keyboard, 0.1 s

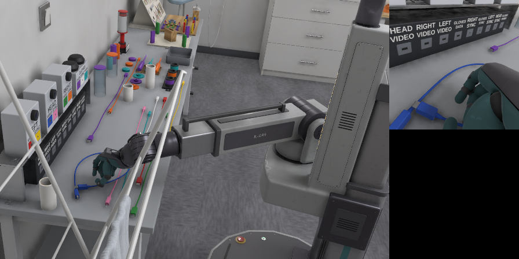R -228 849 1159, -45 87 -20, -43 -1 90, 9, tips 18 28 104, 18 67 105, 6 37 86, -9 32 78, -18 32 71. Base. Camera 874, 5 48 88, 99 -10 0

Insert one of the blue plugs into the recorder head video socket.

> x1
